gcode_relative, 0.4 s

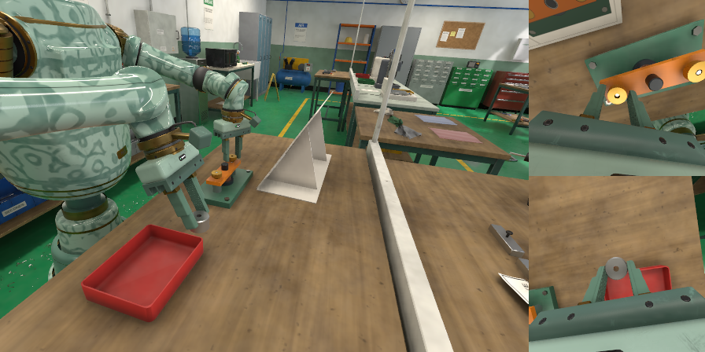R 434 -353 142, 36 -12 -92, -28 -96 1, 34. L 470 54 86, -1 1 -100, -74 -67 0, 37. Base. Camera 523 -742 425, 6 89 -46, 100 -4 6

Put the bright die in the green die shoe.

T1 G91 G1 X0.0 Y0.0 Z0.0 A0.0 B0.0 C0.0 S0.0
T2 G91 G1 X-0.5 Y-0.1 Z0.6 A-0.3 B-0.1 C-12.7 S19.3
